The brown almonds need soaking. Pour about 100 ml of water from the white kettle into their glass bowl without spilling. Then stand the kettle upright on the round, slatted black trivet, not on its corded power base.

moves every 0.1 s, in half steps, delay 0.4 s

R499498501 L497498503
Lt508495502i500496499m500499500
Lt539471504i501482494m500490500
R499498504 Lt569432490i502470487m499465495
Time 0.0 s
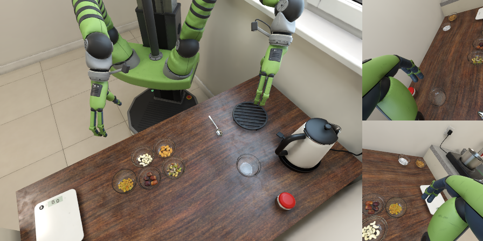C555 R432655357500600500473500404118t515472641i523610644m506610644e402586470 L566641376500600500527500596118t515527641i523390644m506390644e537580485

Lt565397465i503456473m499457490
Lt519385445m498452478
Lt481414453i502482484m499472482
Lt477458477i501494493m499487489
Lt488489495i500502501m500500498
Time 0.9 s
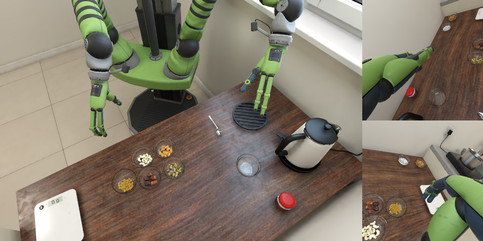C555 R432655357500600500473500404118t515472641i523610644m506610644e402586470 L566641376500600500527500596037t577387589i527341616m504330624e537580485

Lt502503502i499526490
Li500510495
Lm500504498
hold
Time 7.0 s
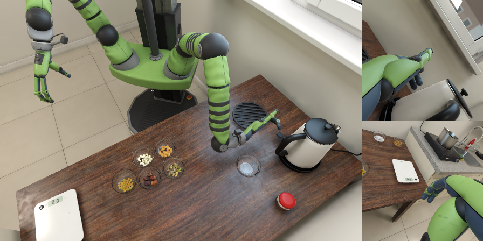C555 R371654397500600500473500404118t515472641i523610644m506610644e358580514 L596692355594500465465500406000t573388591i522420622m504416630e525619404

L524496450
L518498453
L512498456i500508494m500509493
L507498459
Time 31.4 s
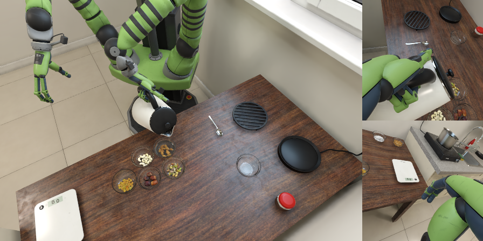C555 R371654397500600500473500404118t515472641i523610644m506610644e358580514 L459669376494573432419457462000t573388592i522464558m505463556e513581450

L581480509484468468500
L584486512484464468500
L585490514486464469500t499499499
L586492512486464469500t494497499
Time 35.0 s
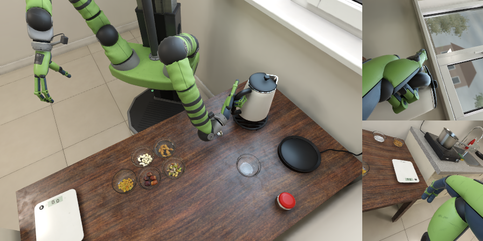C555 R371654397500600500473500404118t515472641i523610644m506610644e358580514 L572673392591458499497497400000t561382589i524463559m506465553e490619402

L497490503503500497500
hold
L500492503
hold
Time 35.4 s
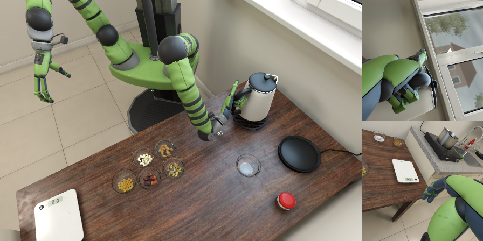C555 R371654397500600500473500404118t515472641i523610644m506610644e358580514 L572673392591458499497497400000t561382589i524463559m506465553e490619402

hold
L500506500506500494500
L499520496507500493500
L499530493507500493500
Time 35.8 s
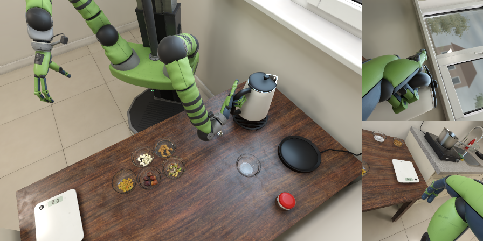C555 R371654397500600500473500404118t515472641i523610644m506610644e358580514 L571673392591458499497497400000t561382589i524463559m506465553e489619402

L500532492507500493500
L500526494
L501522499
L500518500
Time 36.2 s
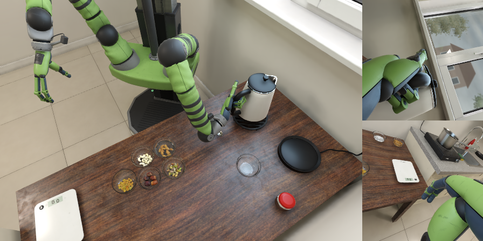C555 R371654397500600500473500404118t515472641i523610644m506610644e358580514 L571675391590456498497498400000t561382589i524463559m506465553e489621401

L501514501
L501508501
hold
hold
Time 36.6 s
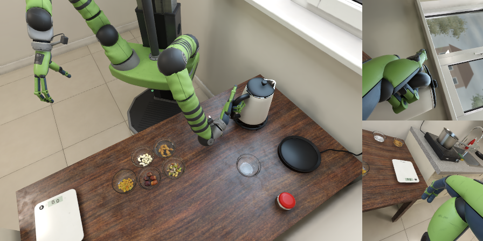C555 R371654397500600500473500404118t515472641i523610644m506610644e358580514 L571680390589454498497498400000t561382589i524463559m506465553e489627397

hold
L500498503
L497506503500500500500i499498495m499496496
L497508503500502503500t503501501i499499502m499498504
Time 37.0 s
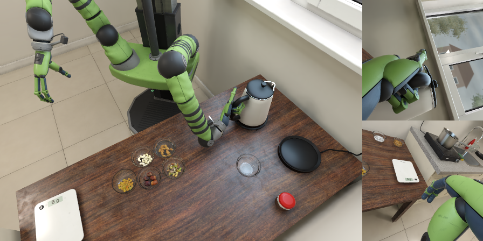C555 R371654397500600500473500404118t515472641i523610644m506610644e358580514 L571682390589455498497499400000t561382589i524463559m506465553e489629396

L497510500500502508500t508504502i499497512m499498516
L497512497503502517500t511505502i498489529m500488536
L496514499504502524500t509505502i499494516m500491525
L496514499504504532500i500485525m500484533
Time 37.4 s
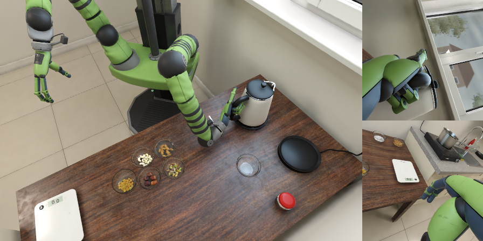C555 R371654397500600500473500404118t515472641i523610644m506610644e358580514 L571683390590456498497498400000t561382589i523464558m506465551e489629396

L496512499505504538500i501492509m499497508
L494512497505504541500t501500500i500483522m500493514
L491512494503504542500i500494508m500496507
L491508494503504537500i501493509m499493513
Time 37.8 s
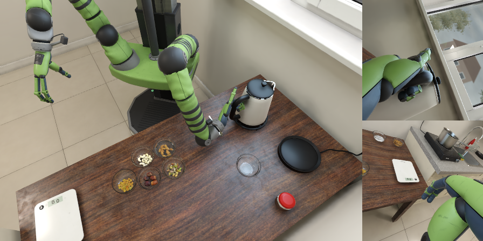C555 R371655397500600500473500404118t515472641i523610644m506610644e358580514 L571685389594465497496499400000t572387591i521458581m505456583e489626398

L490506493502504533500i500500502m500494508
L490504493502502521500i500495508m500490512
L490502493i500497506m500494509
L490500493500500506500i500491509m500489512
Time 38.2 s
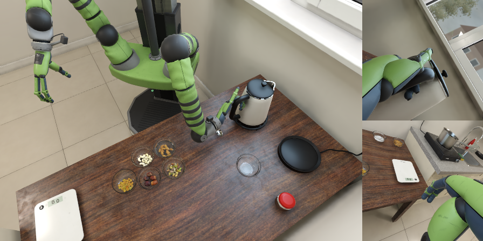C555 R371654397500600500473500404118t515472641i523610644m506610644e358580514 L570689388599487494494500400000t573388591i521444601m505449601e492618402

L490498493i500495505m500493507
L491498494i500489508m500488509
L491498494
L490498493i501488507m500487507
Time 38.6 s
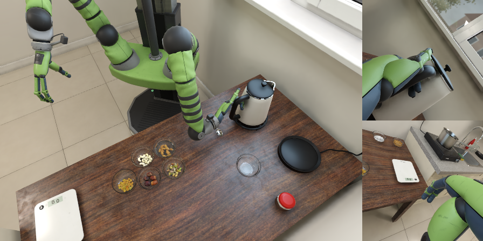C555 R371654397500600500473500404118t515472641i523610644m506610644e358580514 L568691387600499493493500400000t573388591i522440608m505440615e495613406

L490498493
L489498494i501493504m500491504
L490498496
L490498496
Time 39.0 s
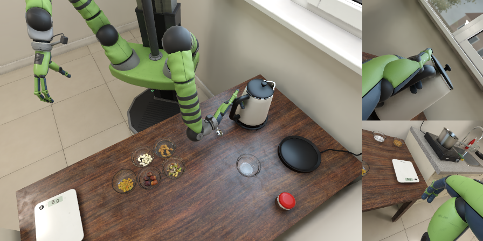C555 R371654397500600500473500404118t515472641i523610644m506610644e358580514 L567691386600500493493500400000t573388591i522429617m505427625e494612406

L490498499i500499500
L490500510
L487502524
L486502537
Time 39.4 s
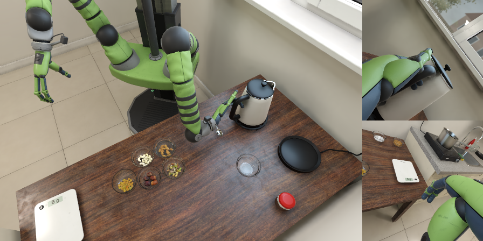C555 R371654397500600500473500404118t515472641i523610644m506610644e358580514 L565690384600500493493500400000t573388591i523421622m505417630e493613406

L480500543
L475498548
L465496553
L457490555
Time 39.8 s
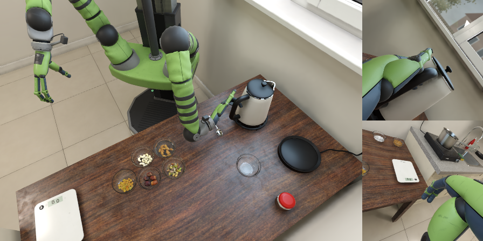C555 R371654397500600500473500404118t515472641i523610644m506610644e358580514 L564691385600500493493500400000t573388591i523420622m505417630e493613406

L447484554
L440470547
L432456537
L434448527
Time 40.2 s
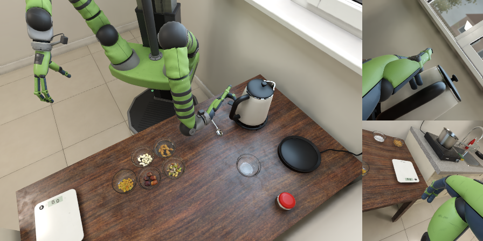C555 R371654397500600500473500404118t515472641i523610644m506610644e358580514 L559691394600500493493500400000t573388591i523420622m505417630e491610409

L439446519
L453456513
L466468509
L482482504
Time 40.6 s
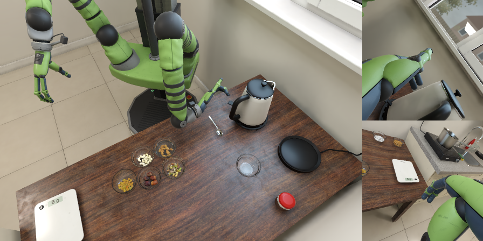C555 R371654397500600500473500404118t515472641i523610644m506610644e358580514 L549686401600500493493500400000t573388591i523420622m505417630e488605414

hold
hold
hold
L500498503
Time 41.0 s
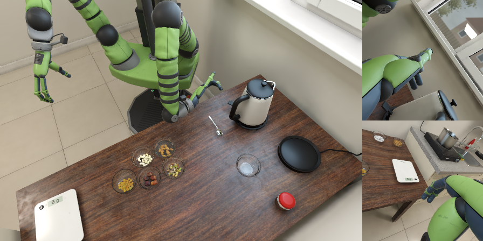C555 R371654397500600500473500404118t515472641i523610644m506610644e358580514 L541679402600500493493500400000t573388591i523420622m505417630e487599421

hold
hold
L501500501
hold
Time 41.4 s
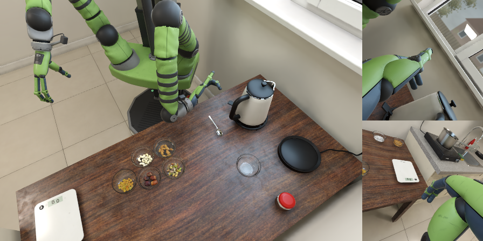C555 R371654397500600500473500404118t515472641i523610644m506610644e358580514 L540679402600500493493500400000t573388591i523420622m505417630e486599421

hold
hold
hold
hold
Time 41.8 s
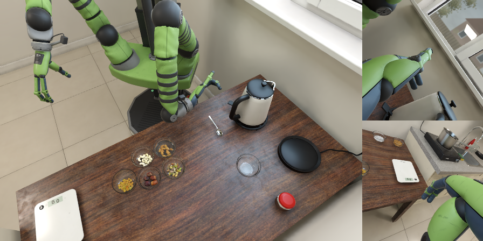C555 R371654397500600500473500404118t515472641i523610644m506610644e358580514 L540679402600500493493500400000t573388591i523420622m505417630e486599421

hold
hold
hold
hold
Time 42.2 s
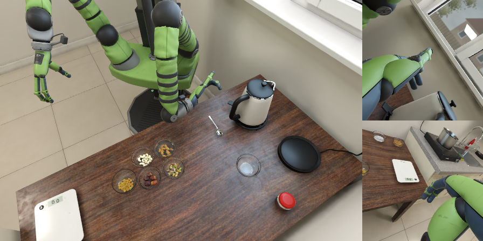C555 R371654397500600500473500404118t515472641i523610644m506610644e358580514 L540679402600500493493500400000t573388591i523420622m505417630e486599421

hold
hold
hold
hold
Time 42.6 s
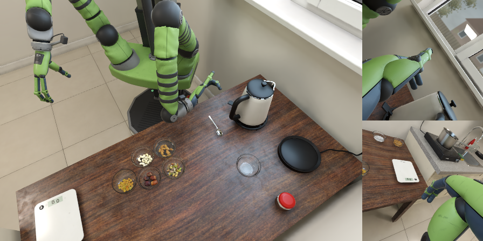C555 R371654397500600500473500404118t515472641i523610644m506610644e358580514 L540679402600500493493500400000t573388591i523420622m505417630e486599421

hold
hold
hold
hold
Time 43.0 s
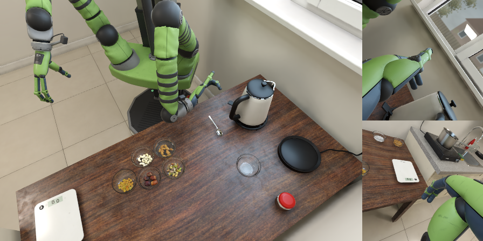C555 R371654397500600500473500404118t515472641i523610644m506610644e358580514 L540679402600500493493500400000t573388591i523420622m505417630e486599421

done
